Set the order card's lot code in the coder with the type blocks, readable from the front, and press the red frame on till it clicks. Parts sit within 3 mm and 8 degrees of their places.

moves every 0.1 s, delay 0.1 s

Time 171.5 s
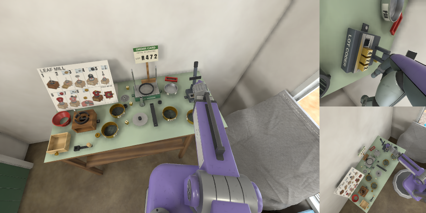C556 R580686407581551529447542574025t515517622i515578623m507536586r492531578l482532570e553640350

R508500497491481474500
R508500497490481473500
R508499498491482473500
R509500499491482473500
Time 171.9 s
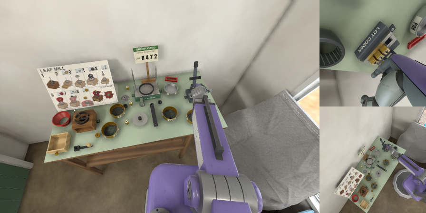C556 R583685407585525547451570552025t515517622i515578623m507536586r492531578l482532570e552644348

R508500499491482473500
R508500500492483472500
R508499500492483472500
R508499501492483472500
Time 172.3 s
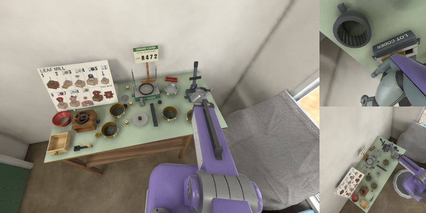C556 R586684408575500566472590532025t515517622i515578623m507536586r492531578l482532570e552649345

R507499501492483472500
R505500502493483471500
R505500502493484471500
R505499503493484471500
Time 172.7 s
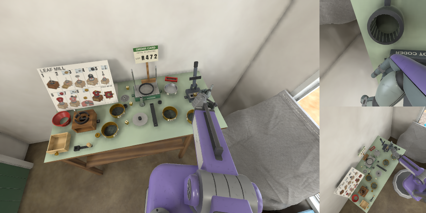C556 R588683409553483583504598518025t515517622i515578623m507536586r492531578l482532570e554655342

R504498504493484471500
R503498506494484471500
R503499507494484471500
R502499508494484470500
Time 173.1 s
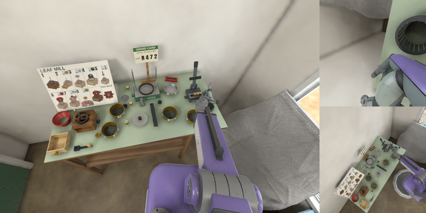C556 R588683412524475594540591514025t515517622i515578623m507536586r492531578l482532570e558660340

R500500508494484470500
R498500509494484470500
R498501510494484471500
R498502512494483471500
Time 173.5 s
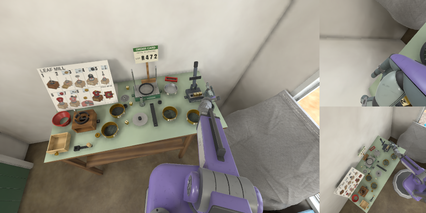C556 R587683415493480598569569519025t515517622i515578623m507536586r492531578l482532570e564665340

R497503513494482471500
R496503513494482471500
R495503513494482472500
R495503513494481473500
